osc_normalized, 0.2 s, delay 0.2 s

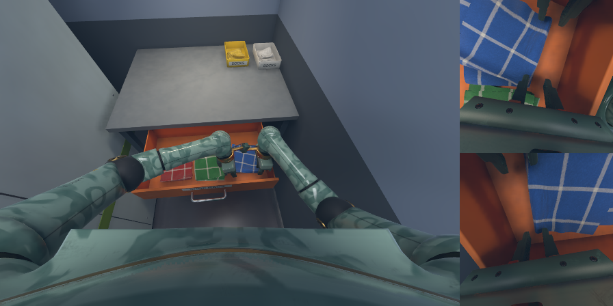R 419 -136 711, -13 1 -99, 99 8 -12, 25. L 410 -18 711, -9 -25 -96, -99 -9 12, 31. Base. Head 0 60. Camera 134 0 1357, 50 0 -87, 0 -100 0

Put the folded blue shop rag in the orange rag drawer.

[0.055, 0.006, 0.214, 0.000, -0.131, 0.002, 0.31, 0.048, 0.005, 0.211, 0.010, -0.132, 0.000, 0.30, 0.000, 0.000, 0.000, 0.000, 0.000]
